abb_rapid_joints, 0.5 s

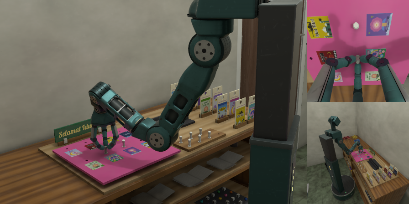R joints 1 23 103 -33 -99 -138, 513 -69 70, -1 -1 -100, -54 84 -1, 14, tips 0 -15 151, 13 7 151, -14 8 151. Torso joints 643. Base. Camera -239 1091 676, 40 -86 -30, -91 -41 -4
MoveAbsJ [1.0,22.6,103.3,-33.4,-99.4,-137.6], vmax, fine, tool0;
g_MoveTo 13.7;
Set_thumb [0.0,-14.9,151.1];
Set_index [12.7,7.4,151.2];
Set_middle [-13.7,7.9,151.2];
Set_torso [642.9];
Set_base [0.0,0.0,0.0];

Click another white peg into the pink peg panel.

MoveAbsJ [10.0,18.6,117.7,-34.1,-107.2,-144.2], vmax, fine, tool0;
g_MoveTo 28.2;
Set_thumb [0.0,-21.9,152.1];
Set_index [19.3,11.0,152.4];
Set_middle [-19.7,10.9,152.3];
